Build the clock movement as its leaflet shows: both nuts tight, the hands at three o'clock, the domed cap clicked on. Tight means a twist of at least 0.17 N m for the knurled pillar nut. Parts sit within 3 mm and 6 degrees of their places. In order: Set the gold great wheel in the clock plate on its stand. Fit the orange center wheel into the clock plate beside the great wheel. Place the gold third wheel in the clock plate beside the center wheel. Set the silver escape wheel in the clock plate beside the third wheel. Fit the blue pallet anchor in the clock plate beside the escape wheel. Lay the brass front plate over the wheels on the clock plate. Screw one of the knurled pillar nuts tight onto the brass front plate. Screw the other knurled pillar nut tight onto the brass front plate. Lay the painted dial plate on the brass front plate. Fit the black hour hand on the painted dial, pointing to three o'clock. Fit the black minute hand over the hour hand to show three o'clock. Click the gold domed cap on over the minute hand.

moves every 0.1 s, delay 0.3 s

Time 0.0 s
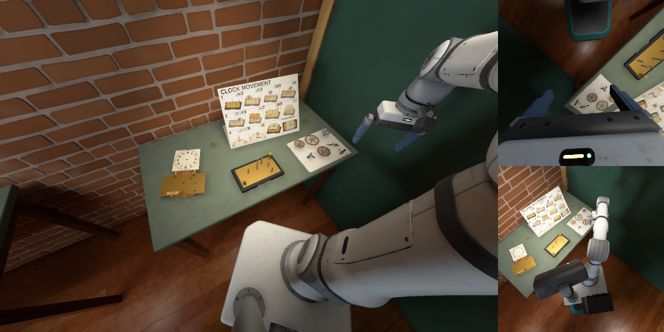C556 R597598335500600501404500527110e549513260

hold
B500500497
B500500491
B500500480
B500500466
R501500500 B500500453
B500500440
R501500500 B499500428
B500499416
R501500499 B500499406
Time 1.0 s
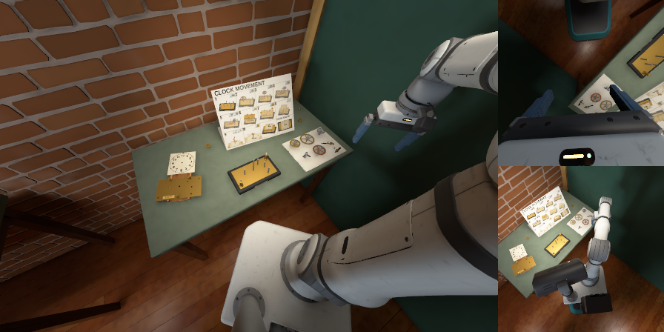C556 R597598335500600501404500527110e549513260

B500499396
B500499390
R499499499 B501498382
R502501501500501500500 B501497378
B498499373
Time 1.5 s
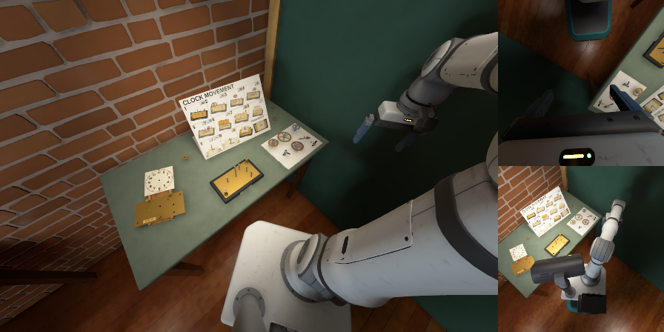C556 R598598334500600501404500527110e549513259

R497498497 B500496376
B502493384
B499498389
B499497389
B500492400
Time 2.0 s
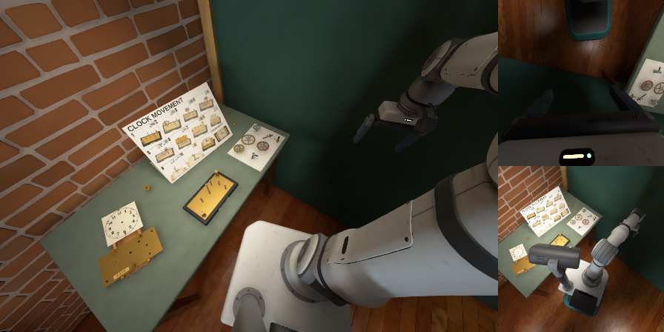C556 R598598334501600501404500528110e548513259

B497495406
R494498498 B497495409
B500490424
B499492433
B498493441
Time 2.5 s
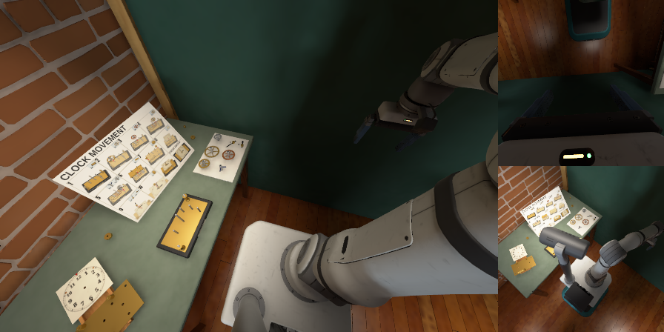C556 R598598334501600501404500527110e551513260

B499491454
R503501502 B499490465
R499500501500499500500 B501491475
B506490484
B517490490
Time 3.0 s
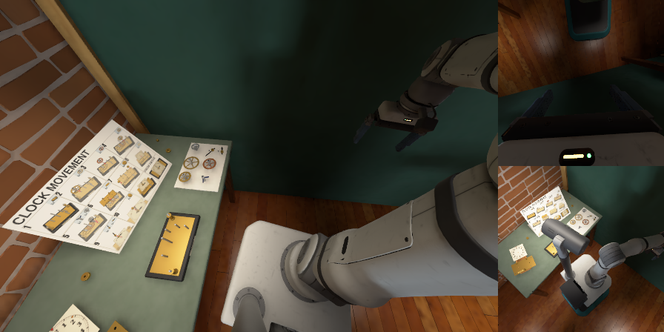C556 R598598334501600501404500527110e549513259

R501501502 B530491499
B540493510
B545494516
B544495517
B538495517
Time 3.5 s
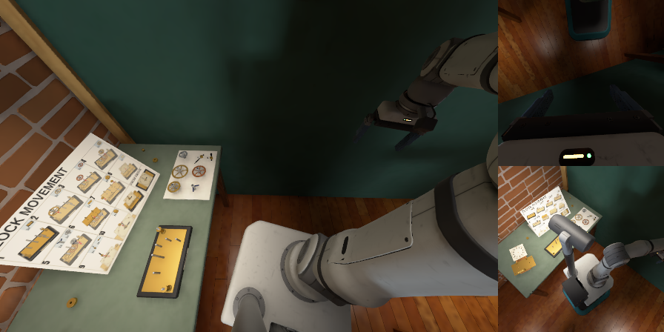C556 R597598335500600501404500527110e549513262

B528495517
B516495518
R500499498 B507495520
B503496521
B503496524
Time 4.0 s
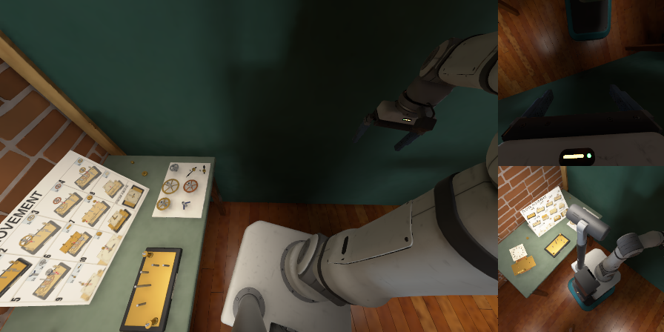C557 R597598335500600501404500527110e549513259

B505496532
B506496541
R499500500 B506497551
R499500500 B507497561
B509498570
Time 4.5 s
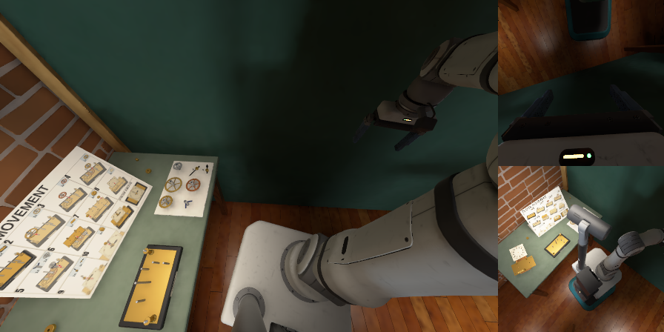C556 R597598335501600501404500527110e549513259

B510498579
R500500500 B510498588
B512499597
R498500502 B513500605
B513499613
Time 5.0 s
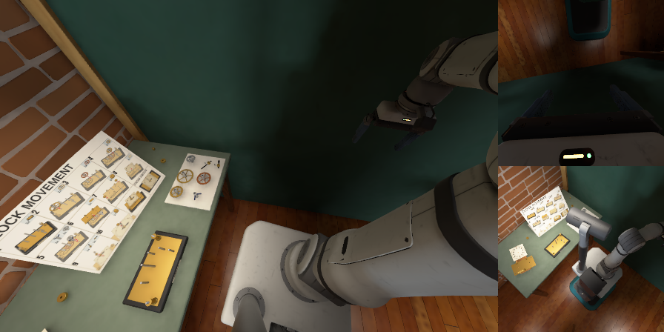C556 R597598335500600501404500527110e548513260

R500500499500499500500 B513501620
B515503625
B514502630
B514503631
B517507630
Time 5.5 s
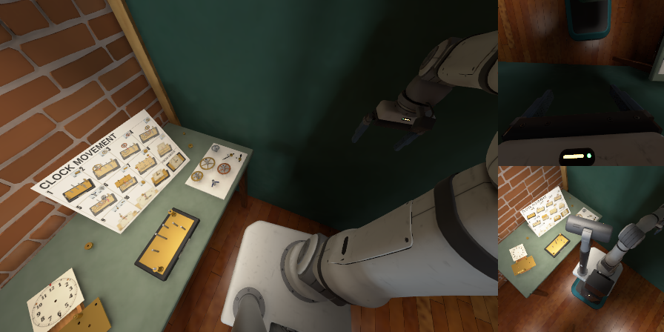C556 R596598335500600501403500526110e548513260

B516506630
B510502624
B512508618
B515513607
B512507600
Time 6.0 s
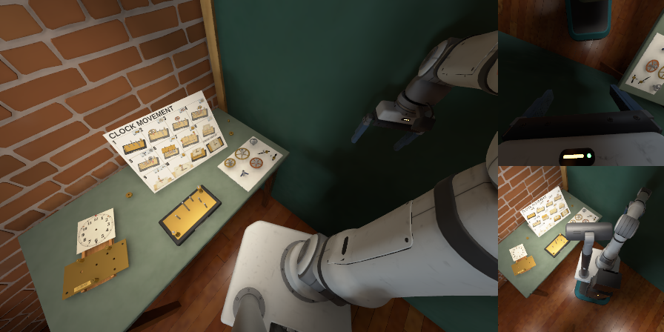C557 R597599335501600500403501526110e549513259

B515509600
B518514588
B514508577
B513508580
B516513570
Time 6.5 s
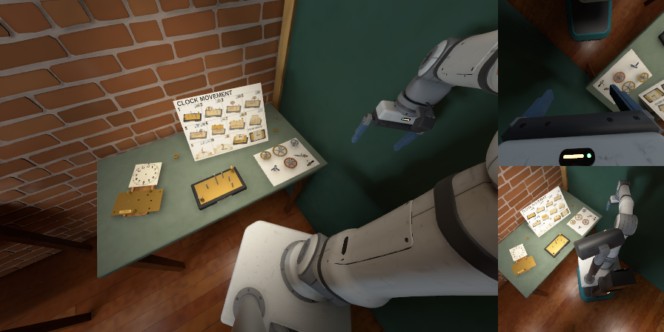C556 R596598336500600502403500526110e546513262

R494503510 B511510564
B509508565
R504498494 B508512560
B506512558
R501500500500501500500 B503510557
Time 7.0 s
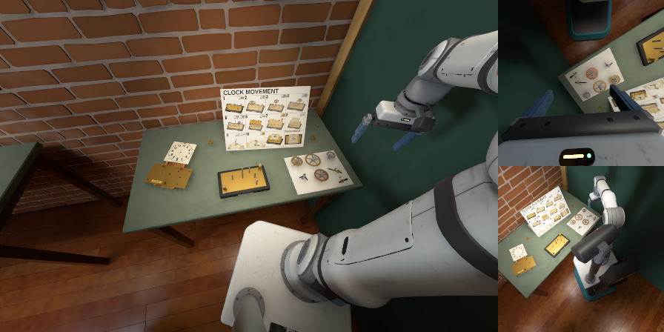C557 R597598334501600500403501526110e550513258

B504513551
B503514542
B501513535
B501514527
B500515518
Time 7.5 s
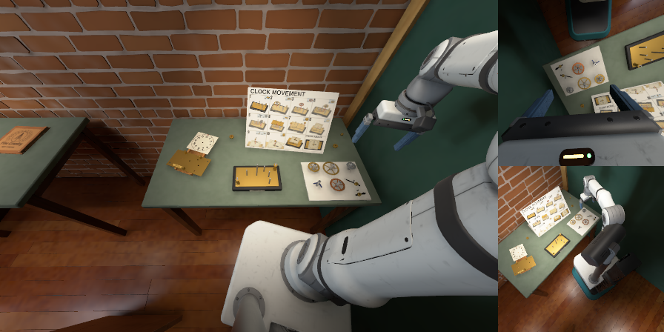C556 R597598335500600501404500526110e548513260

R500501501 B497514510
hold
hold
hold
hold
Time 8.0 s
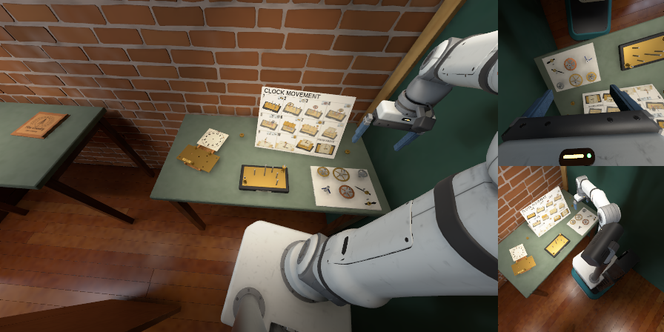C557 R597598335501600501404500527110e548513259

hold
hold
hold
hold
R502503502 B500500500
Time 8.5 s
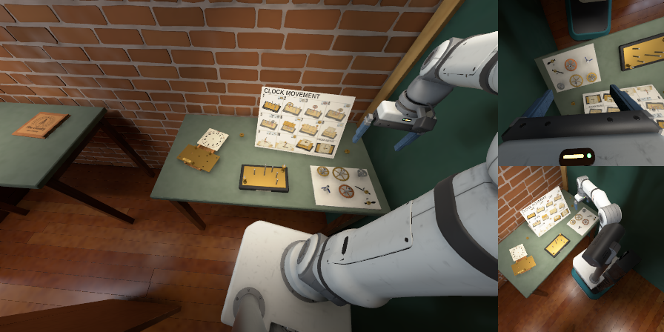C556 R597598335501600501404500527110e549513259

R504509505500499500500
R507520510500497500500
R509530511500496500460
R511541514500495500460
R513549518500495500460
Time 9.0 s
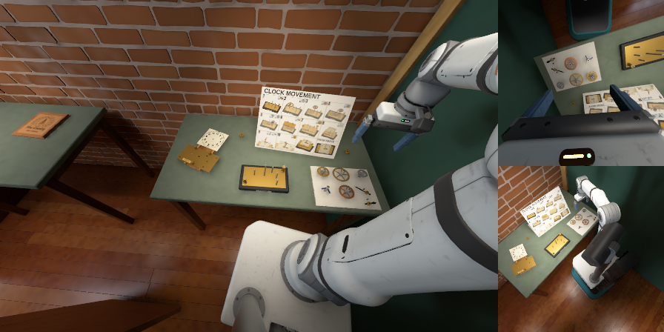C557 R598601336501600501403500526110e549513260

R514552518500495500460
R513552517500495500460
R513553517500495500460
R513553517500496500460
R512552516501496500464
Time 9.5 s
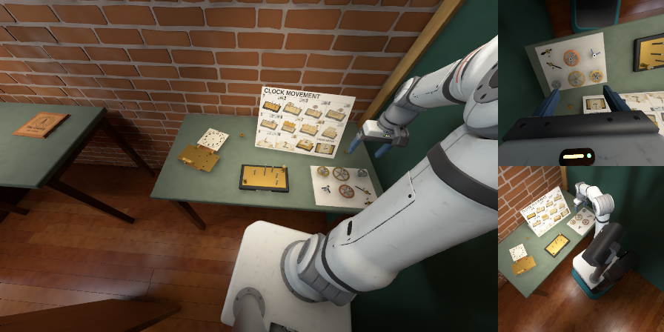C556 R604623344500600500402500517079e559516275

R511551515501496500500
R510547513500496500500
R508540510500496500500
R505528506
R502517503
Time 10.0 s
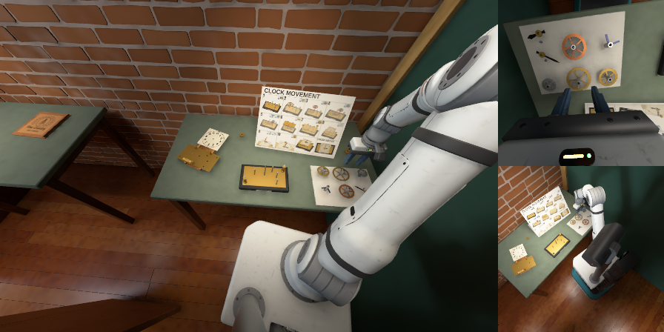C556 R610649352500600500400500510034e572525295

R501507501
hold
hold
hold
hold
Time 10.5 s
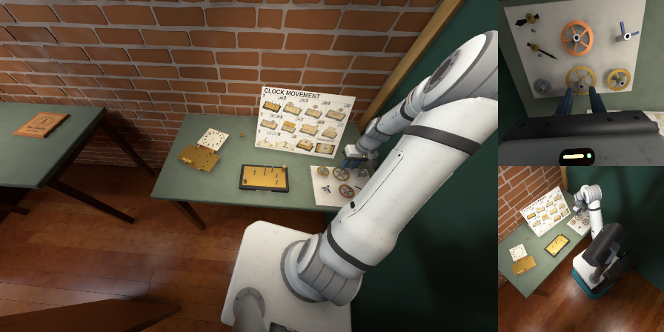C556 R612660354500600500400500507030e579532303

R499504500
R499508500
R499512500
R500514500
R500516500
R500515500
R500512500
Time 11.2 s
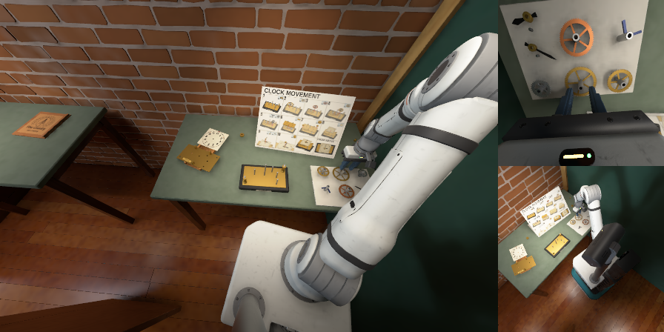C556 R612663354500600500400500507030e579533305

R500510499
hold
R500502500
hold
R500500500500499500470
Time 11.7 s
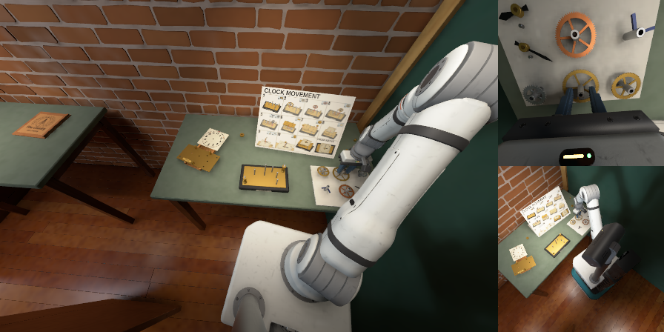C556 R612670354500600500400500507030e582536308

hold
hold
hold
hold
hold
R500497500
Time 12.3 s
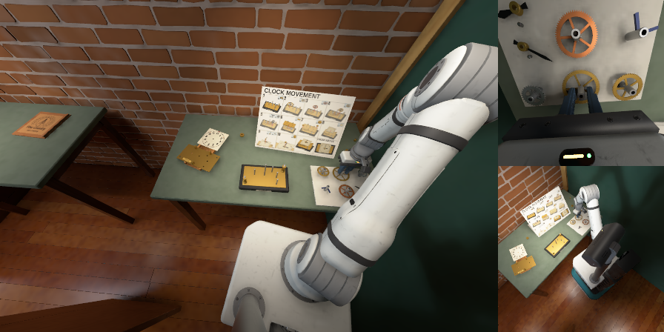C556 R612670354500600500400500506017e582537309

R500491500
R499483500
R499475500
R496465498
R491454496
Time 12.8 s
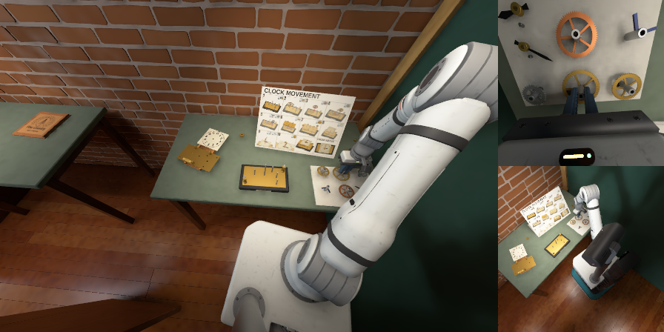C557 R612669354499600500400499506011e582536308

R481450492
R470453488
R460463485500501500500
R452472482
R447480481
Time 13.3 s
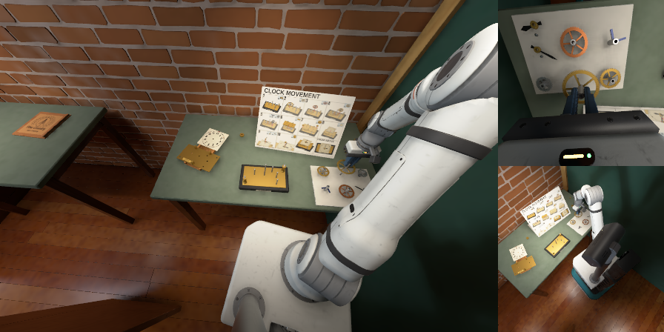C556 R608651353500600500400500506011e573526297

R445483483
R443485487
R442486491
R441487494
R441487497
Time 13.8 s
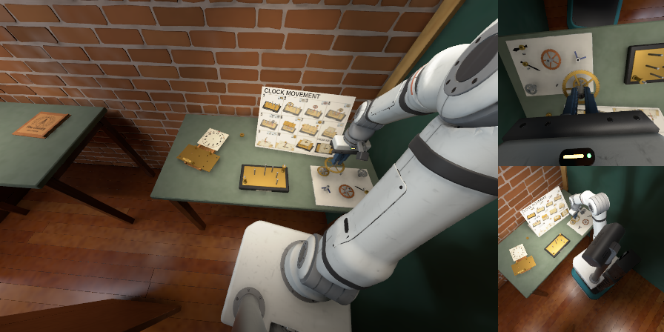C556 R584637344500600501400500507011e557517280

R440487499
R440487500
R440488503
R441489508
R441491513
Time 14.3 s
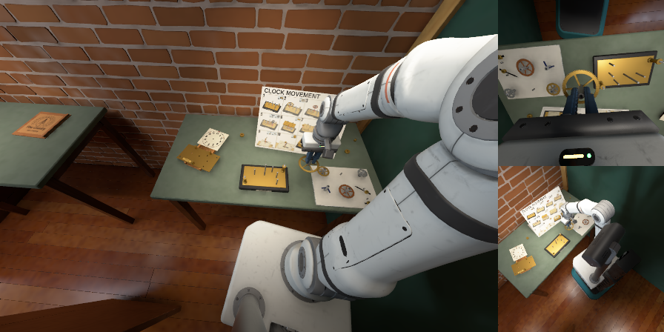C556 R555630341500600501400500507011e547514268

R441493516
R445501517500500500500
R452513516
R462529513
R472544510
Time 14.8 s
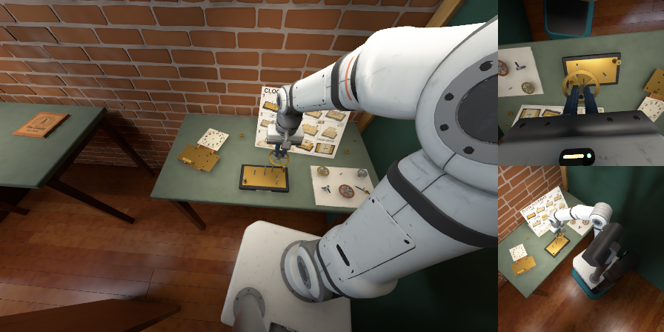C556 R525624345500600500400500507011e542514270

R483552506
R491551504
R496541502
R499528500
R500515500
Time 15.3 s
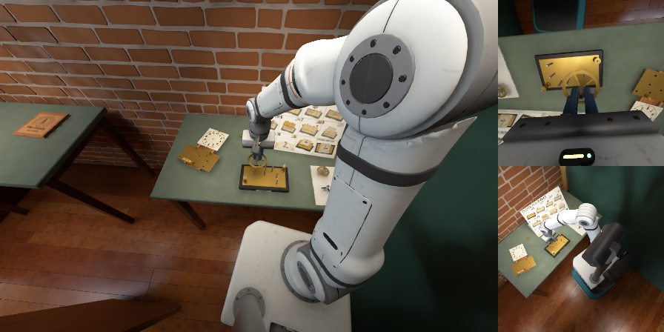C556 R508640351501600500400501507011e533519286

hold
R500501500
hold
hold
hold
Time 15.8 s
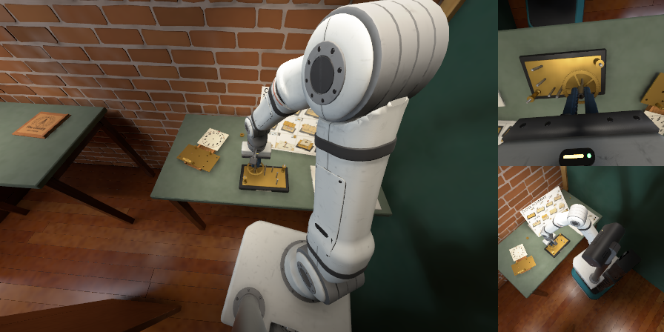C556 R507652351500600500400500507011e529523295

R499500501
R498502502499500501500
R498504502
R499504501
R499504500
R500503499
R500504500
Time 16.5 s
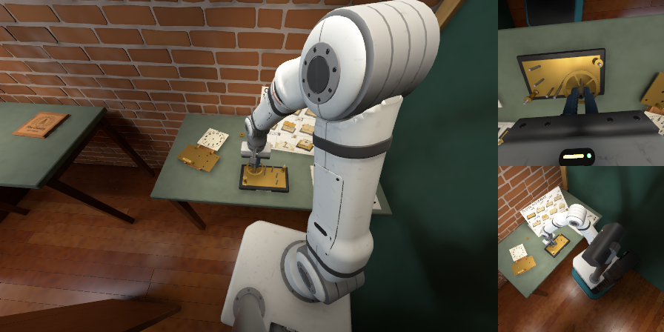C557 R506654352499600499400499507011e529524297

R500504500
R500503500
hold
hold
hold
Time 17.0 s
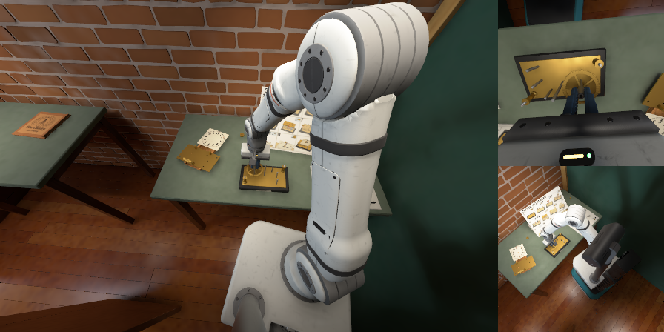C556 R506656352499600499400499507011e528524298

R500505500
R500511500
R500519500501500500500
R500522500
R500519499
R500512499500500500518
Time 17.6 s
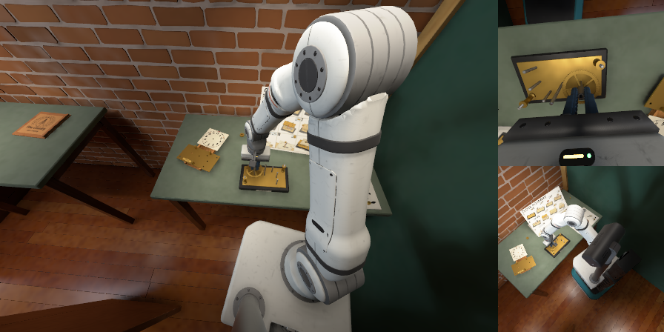C556 R506659352499600500400499507011e528525300

R500506500
hold
R500500500
R500498499
R500494499
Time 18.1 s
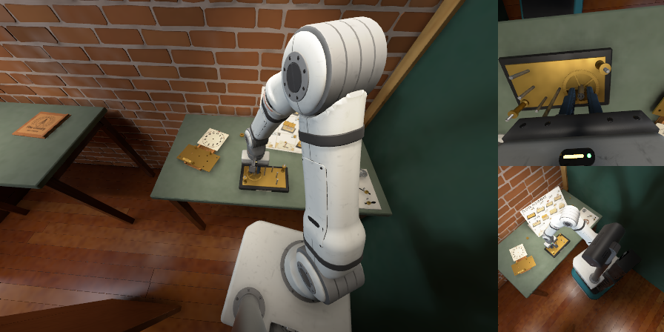C556 R506666352499600500400499507026e526529305

R500489500
R501482501
R502479502
R508481508500501500500
R516487516500502500500
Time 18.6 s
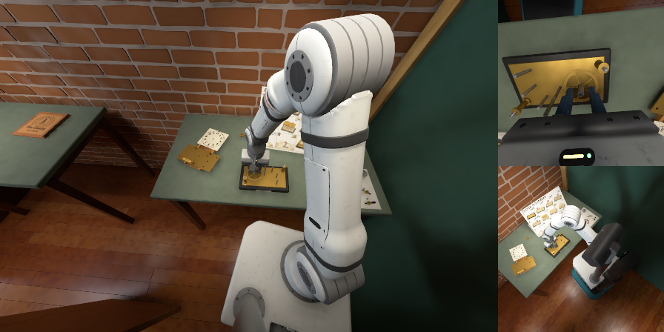C556 R506662352499600500400499507029e527527302

R527491527500505500500
R535494533500508500500
R540495538500510500500
R542497540500510499500
R543498540500509499500
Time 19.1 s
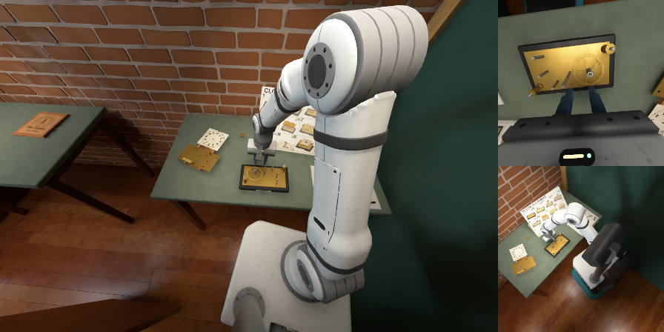C556 R514655359499600501401499512029e531525301

R544499538500509500500
R546499535500509500500
R549499530500509499500
R550500519501509499500
R549501507501508500500
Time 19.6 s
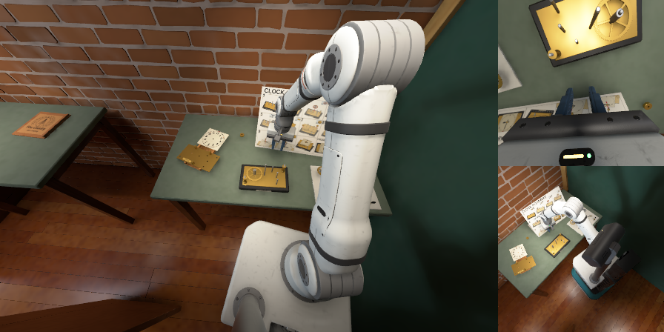C556 R536654379499600500404499528029e541530311

R548501492501507500500
R548501481500506499500
R549501474500507499500
R550502472500509500500
R549503469500509500500
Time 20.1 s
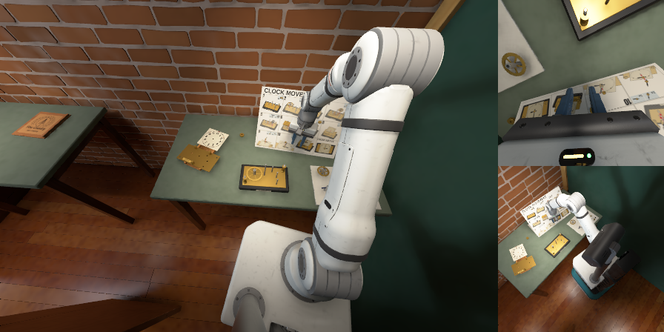C557 R560655383499600501409499541029e552534315

R546503465500508499500
R541503459500509499500
R537503456500510500500
R535504453499511500500
R533505452499510500500
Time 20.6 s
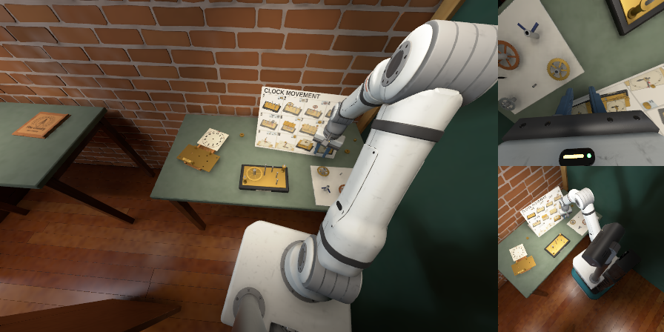C556 R585656368499600501416499554029e563530308

R531505451499510499500
R529505452500511499500
R526504457500509499500
R522504465500507500500
R515503477
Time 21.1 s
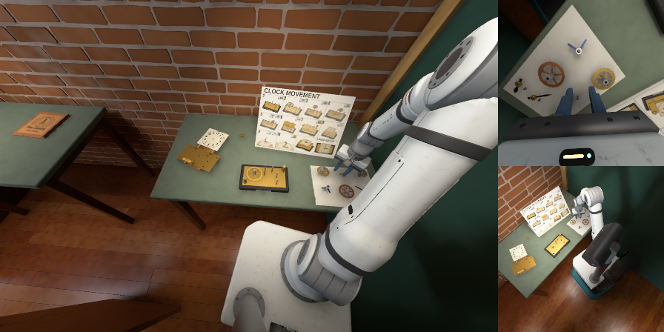C556 R602658344499600501427499568029e572526297

R508504487
R503502495
hold
hold
hold
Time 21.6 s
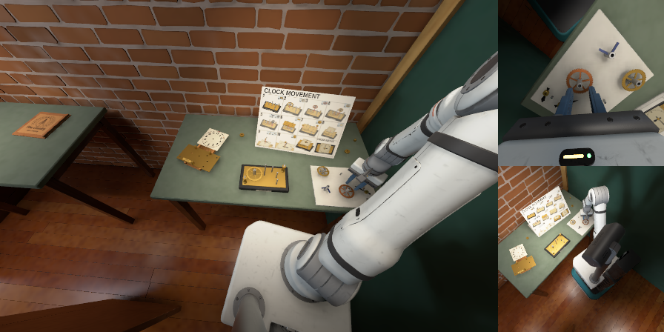C556 R610660331499600501433499574029e577525291

R500500500
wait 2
R500503499499500500500
R500507499
R499511499
R499514499
R500515499
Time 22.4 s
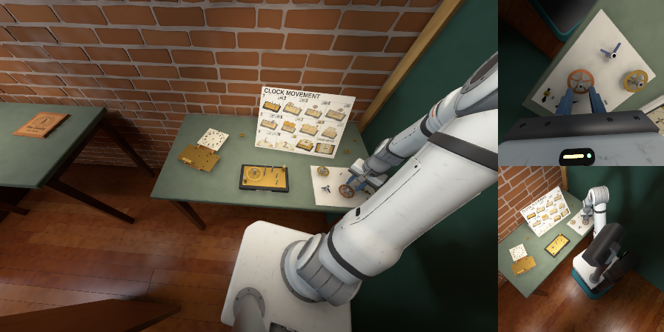C556 R610661331500600500433500574029e577525291

R500515500
R500512500
R499509500
R500505500
hold
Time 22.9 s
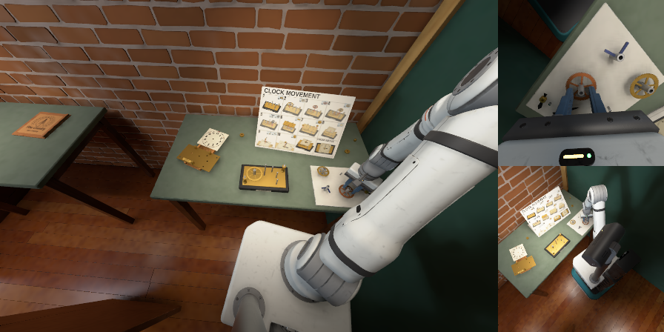C556 R610668330499600500433500574029e581528295

hold
R500499499500500500470
hold
R500500500
hold
hold
